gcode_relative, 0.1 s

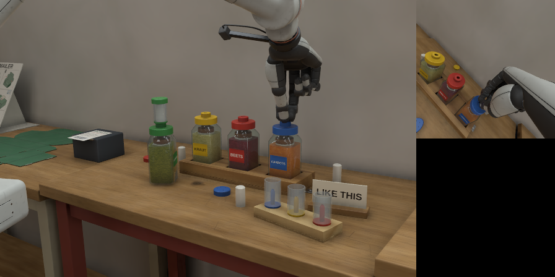R 524 -562 179, 10 -2 -99, 99 -10 10, 0, tips 21 62 175, 33 73 177, 7 70 176, -14 57 90, -30 56 81. Base. Camera -568 -695 393, 93 27 -24, 27 -96 -3

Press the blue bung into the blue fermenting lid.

G91 G1 X-0.9 Y0.9 Z-6.3 A-0.2 B-0.2 C0.3 S0.0
M100 (index) 0.1 -0.2 1.1
M100 (ring) 0.1 -0.2 -1.6
M100 (little) 0.4 -0.3 -1.5
